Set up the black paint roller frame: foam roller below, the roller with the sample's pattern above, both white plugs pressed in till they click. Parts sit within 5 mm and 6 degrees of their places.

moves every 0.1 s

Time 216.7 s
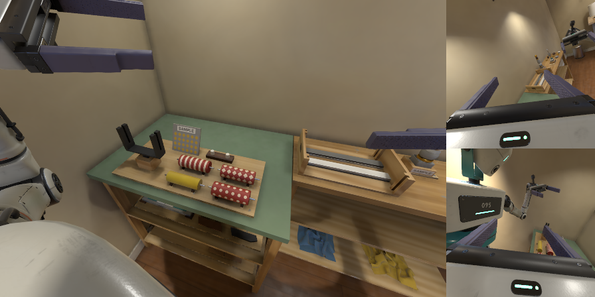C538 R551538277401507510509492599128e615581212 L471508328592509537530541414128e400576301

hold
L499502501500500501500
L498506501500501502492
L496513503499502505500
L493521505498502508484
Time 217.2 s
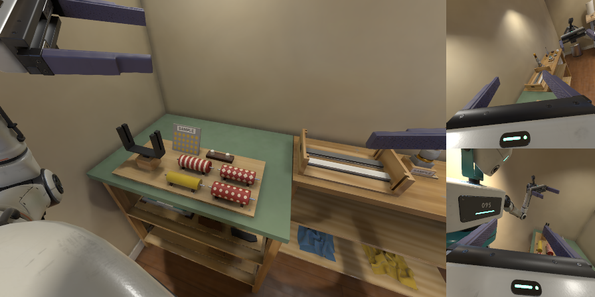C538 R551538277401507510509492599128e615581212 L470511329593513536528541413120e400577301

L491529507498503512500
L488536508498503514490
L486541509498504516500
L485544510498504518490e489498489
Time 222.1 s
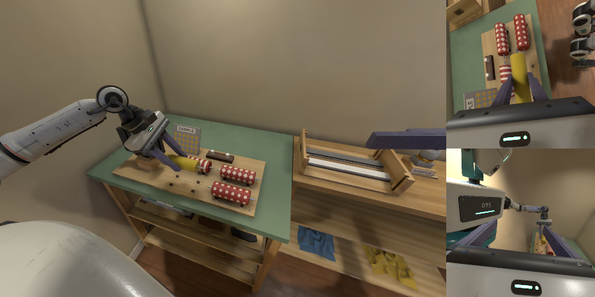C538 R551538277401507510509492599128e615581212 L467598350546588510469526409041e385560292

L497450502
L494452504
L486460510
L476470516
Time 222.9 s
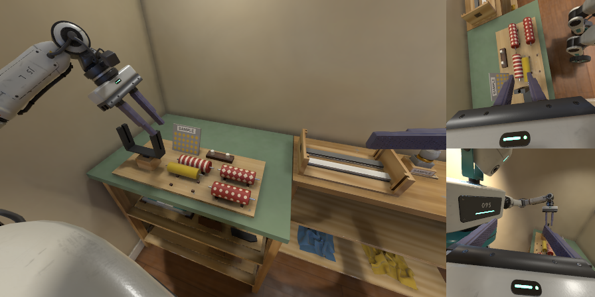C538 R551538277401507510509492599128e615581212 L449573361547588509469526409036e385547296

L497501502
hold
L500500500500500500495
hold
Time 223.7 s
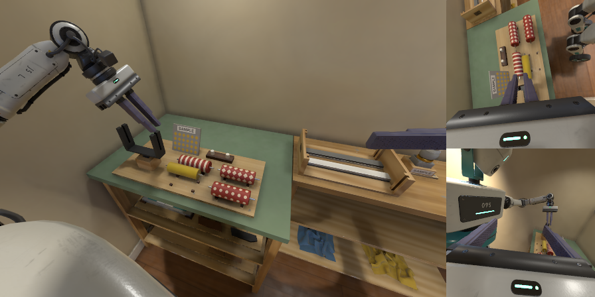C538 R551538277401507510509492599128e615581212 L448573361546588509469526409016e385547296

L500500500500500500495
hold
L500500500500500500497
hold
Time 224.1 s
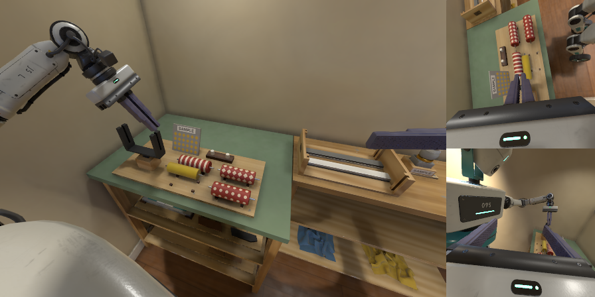C538 R551538277401507510509492599128e615581212 L448573361546588509469526409006e385547296

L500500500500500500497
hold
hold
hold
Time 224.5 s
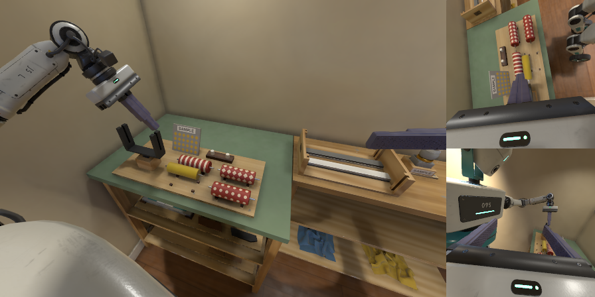C538 R551538277401507510509492599128e615581212 L448573361546588509469526409000e385547296

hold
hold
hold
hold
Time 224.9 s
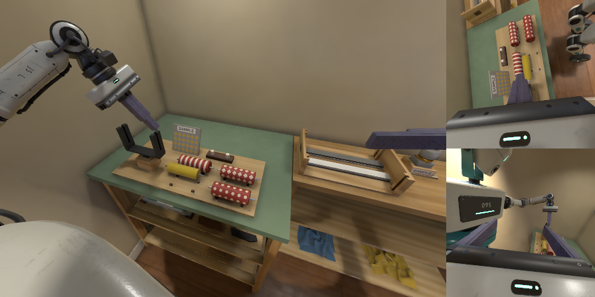C538 R551538277401507510509492599128e615581212 L448573361546588509469526409000e385547296

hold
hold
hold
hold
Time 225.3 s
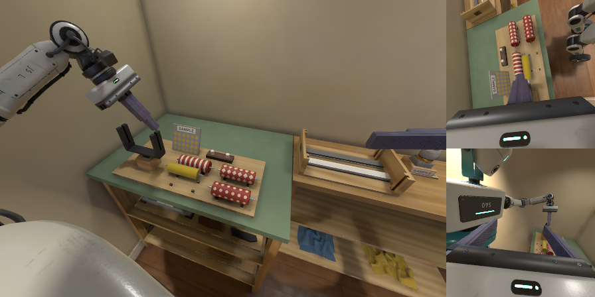C538 R551538277401507510509492599128e615581212 L448573361546588509469526409000e385547296

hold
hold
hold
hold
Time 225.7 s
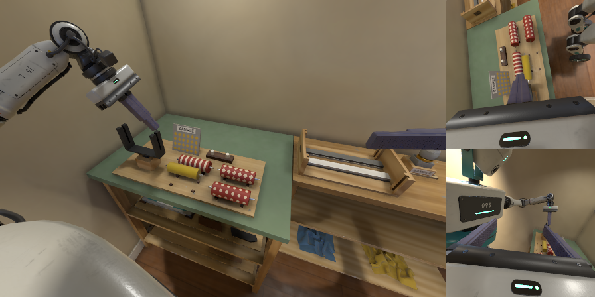C538 R551538277401507510509492599128e615581212 L448573361546588509469526409000e385547296

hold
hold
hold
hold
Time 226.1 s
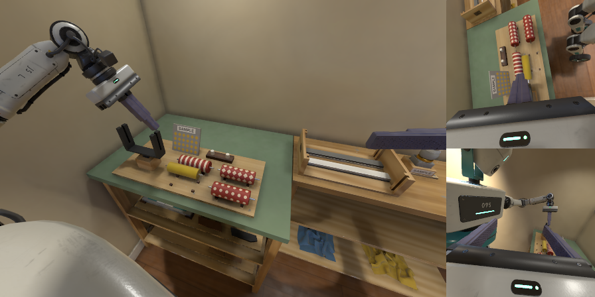C538 R551538277401507510509492599128e615581212 L448573361546588509469526409000e385547296

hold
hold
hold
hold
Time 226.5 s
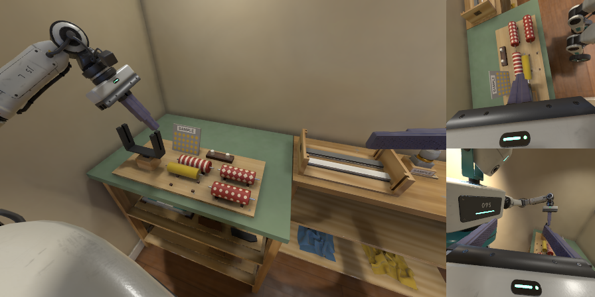C538 R551538277401507510509492599128e615581212 L448573361546588509469526409000e385547296

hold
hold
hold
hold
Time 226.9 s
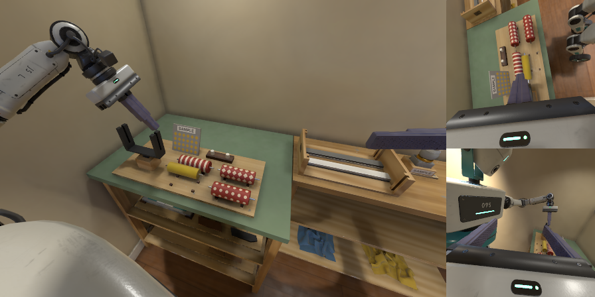C538 R551538277401507510509492599128e615581212 L448573361546588509469526409000e385547296

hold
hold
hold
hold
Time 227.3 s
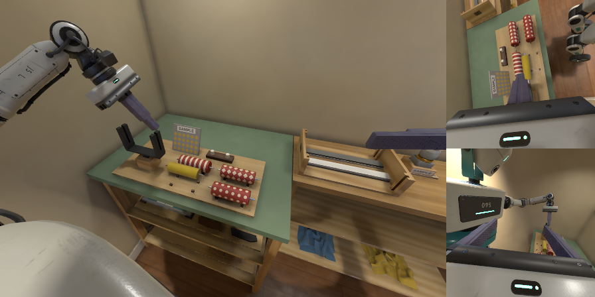C538 R551538277401507510509492599128e615581212 L448573361546588509469526409000e385547296

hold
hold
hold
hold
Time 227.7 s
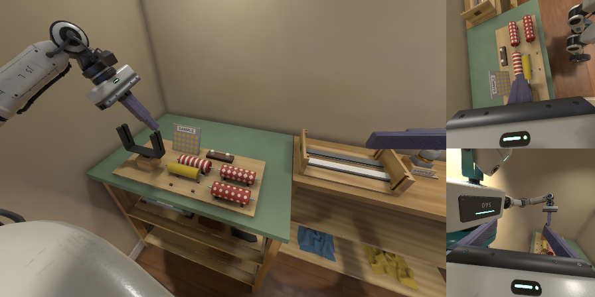C538 R551538277401507510509492599128e615581212 L448573361546588509469526409000e385547296

L503503499500500501530
L508507499500499502528
L514513498500499505500
L521518496500499508524
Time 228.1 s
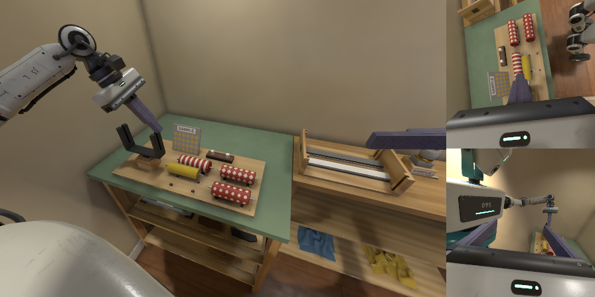C538 R551538277401507510509492599128e615581212 L451576361543590509468525408000e385544296

L529524495501498510500
L534530494501497512500
L536533493501497513496
L538533493501497513500e542446524
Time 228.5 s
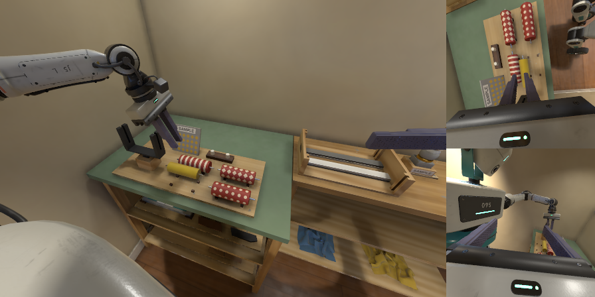C538 R551538277401507510509492599128e615581212 L463586359528595511468520407020e392522301

L538533493501498513497e552457528
L536533494501498512495
L528533495501498509500
L519531496501499505500
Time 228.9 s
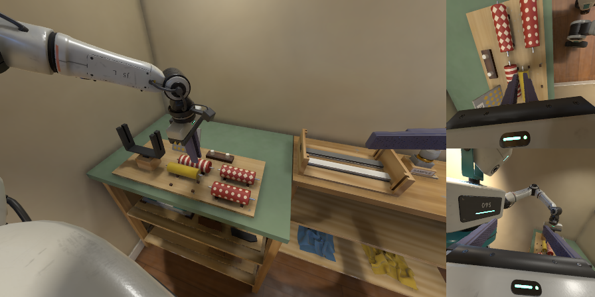C538 R551538277401507510509492599128e615581212 L479603356506599513468514406015e415507313

L510524498
L504516500500500500500
L501508500
hold
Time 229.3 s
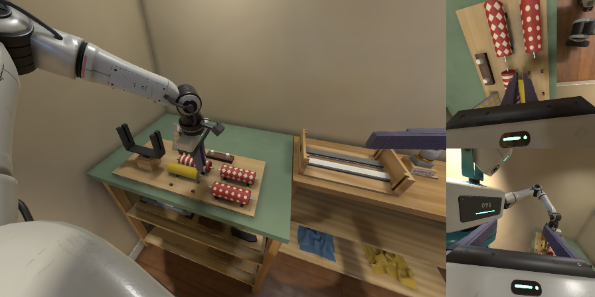C538 R551538277401507510509492599128e615581212 L482611355504599513468514406015e421508316

hold
hold
hold
hold
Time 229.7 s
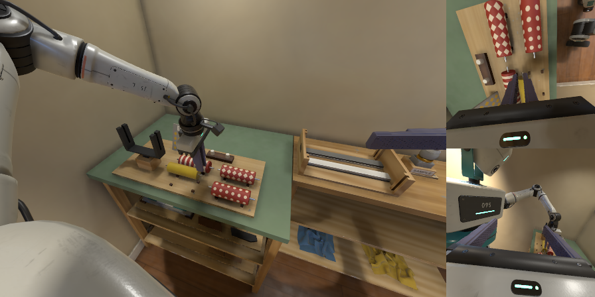C538 R551538277401507510509492599128e615581212 L482611355505599513468514406015e421508316

hold
L500504500
L500509500
L500514500
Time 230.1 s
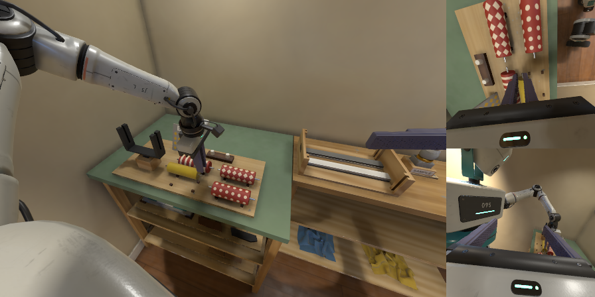C538 R551538277401507510509492599128e615581212 L482612355505599513468514406015e421508316

L500516501
L500516501
L500515500
L500513500
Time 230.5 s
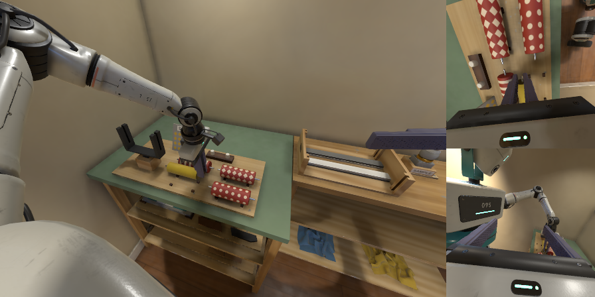C538 R551538277401507510509492599128e615581212 L482619355505599513468514406015e424511318

L500510500
L500505500
hold
L500500500
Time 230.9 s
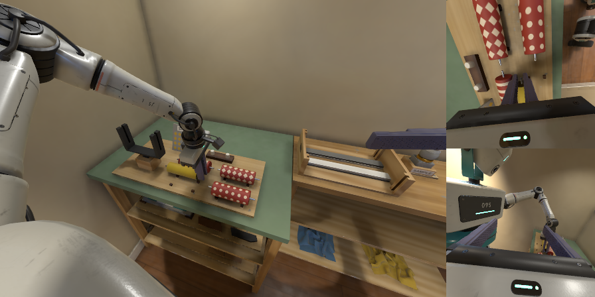C538 R551538277401507510509492599128e615581212 L482622355505599513468514406015e424512319

L500500500500500500485
hold
hold
hold
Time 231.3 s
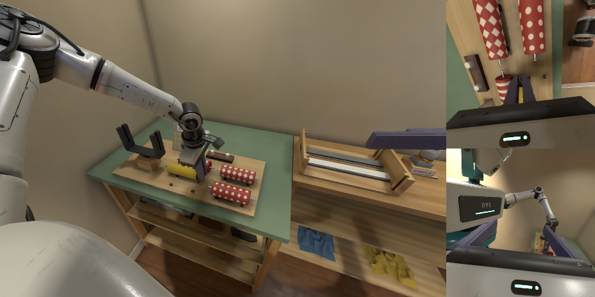C538 R551538277401507510509492599128e615581212 L482622355505599513468514406009e424512319

hold
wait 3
L500496500
L500492498
L501491492
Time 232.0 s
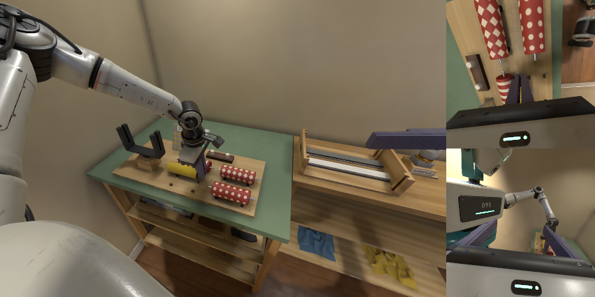C538 R551538277401507510509492599128e615581212 L482620355505599513468514406004e424511319

L502494485
L504496480
L504499478
L504503481
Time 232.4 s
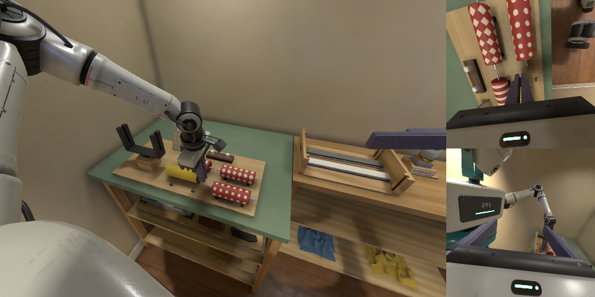C538 R551538277401507510509492599128e615581212 L484618348505599513468514406004e423508317

L502507485
L501509492
L500508498500499500516
L500505500
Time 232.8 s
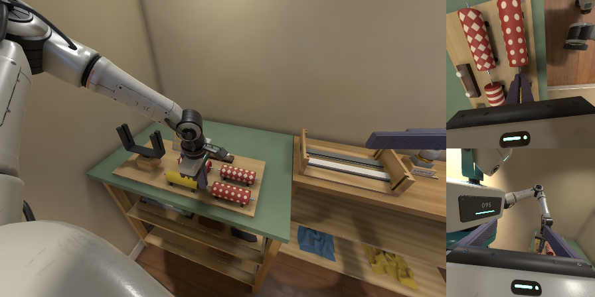C538 R551538277401507510509492599128e615581212 L484622343505599513468514406004e425508318

hold
hold
L500500500
hold
L500499500
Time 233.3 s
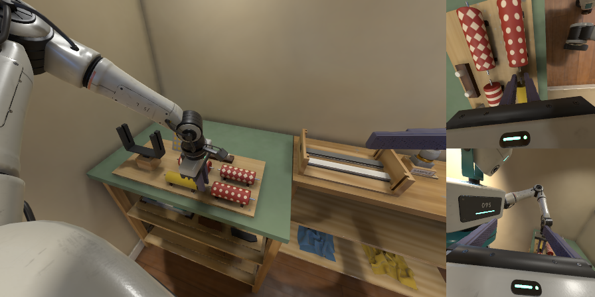C538 R551538277401507510509492599128e615581212 L484622343504599513469514406020e425508318

L500495500
L500489500
L499479500500501499500
L495472501500501498508e477497489
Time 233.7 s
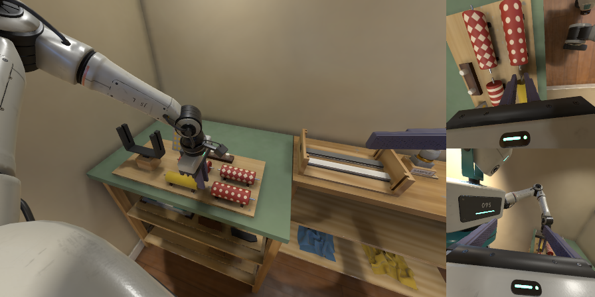C538 R551538277401507510509492599128e615581212 L484617343505599513468514406020e423506316

L486475503500501494500
L477482505499502490518
L472490505499502488500
L471494505499502488500
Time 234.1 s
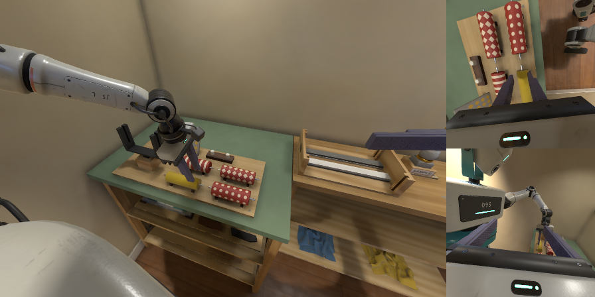C538 R551538277401507510509492599128e615581212 L476609345519597512468518407038e400515306

L474497504500502489509e449573470
L481498503500502492500e464592477
L490500502499502495500e488590485
L489500502499501496500e500567487
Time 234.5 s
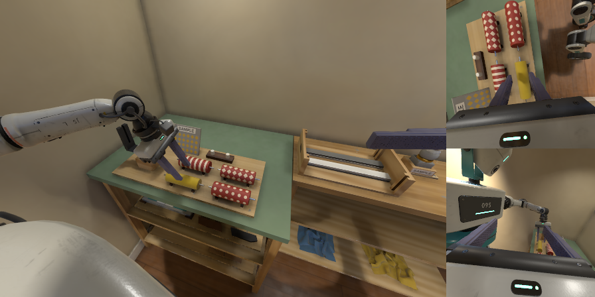C538 R551538277401507510509492599128e615581212 L468607346533594511468522408047e385552295

L489499502500500496500e501545486
L486500501500500496500
L486501503500501495505
L485504504499501493500
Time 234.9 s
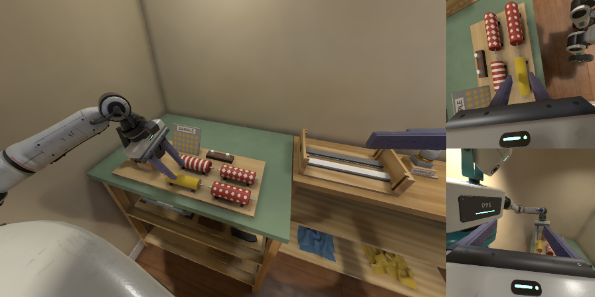C538 R551538277401507510509492599128e615581212 L463607347539591510468524408047e385568289

L488507504499501494500
L496509503500500497500
L501508501500500499500
hold
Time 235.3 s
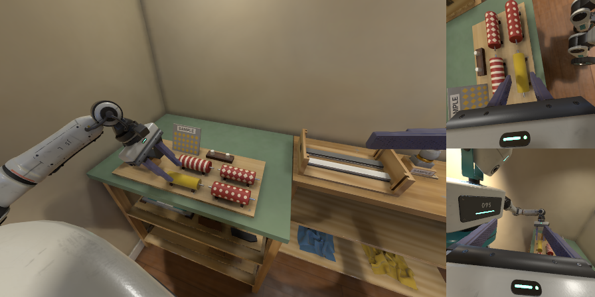C538 R551538277401507510509492599128e615581212 L460610348546588509469526408052e386574285

hold
hold
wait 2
L502503501
L504508501
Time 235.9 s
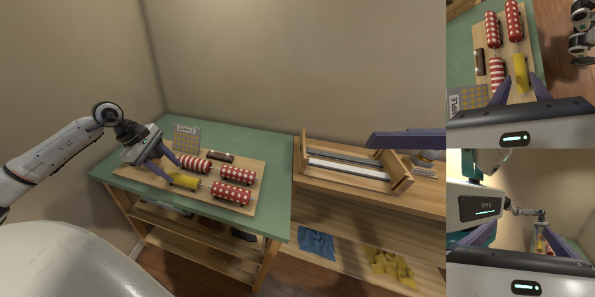C538 R551538277401507510509492599128e615581212 L460611348546588509469526408052e386574285

L507515502500499500500
L509520502
L509520502
L509517501
